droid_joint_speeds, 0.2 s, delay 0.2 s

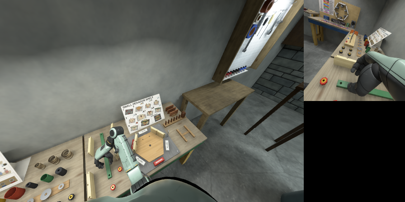R joints -60 13 96 43 -108 -55, 163 429 139, -21 -20 -96, -71 71 0, 35, tips 19 29 149, 31 83 150, 8 84 150, -13 48 80. Torso joints 792. Base. Head 28 42. Camera 104 39 939, 66 34 -67, 46 -89 0

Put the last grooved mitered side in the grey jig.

[-0.56, -0.01, -0.07, -0.13, 0.29, 0.03, 0.70, 0.000, 0.000, 0.000, 0.000, 0.000, 0.000, 0.000, 0.000, 0.000, 0.000, 0.000, 0.000, 0.000, 0.000, 0.000, 0.00, 0.00, 0.00]
